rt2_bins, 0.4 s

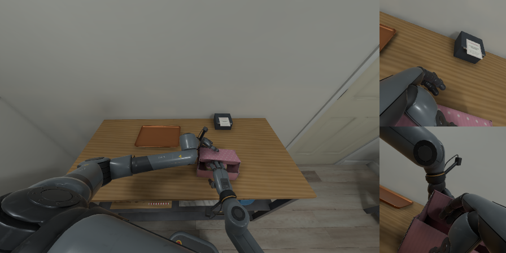R 426 11 91, 50 40 -77, 77 19 61, 57, tips 17 10 123, 27 83 125, 6 83 125, -16 86 121. L 580 28 99, 17 -80 -58, -73 -50 47, 70, tips 19 -3 124, 27 -90 125, 6 -90 124, -16 -90 121. Base. Head 18 45. Camera 128 24 697, 67 21 -71, 30 -95 0

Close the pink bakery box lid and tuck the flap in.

0 109 123 138 128 128 128 101 128 128 128 128 128 128 128 128 128 128 128 128 126 127 124 131 112 117 70 127 128 128 128 128 128 128 128 128 128 128 128 128 128 128 128 128
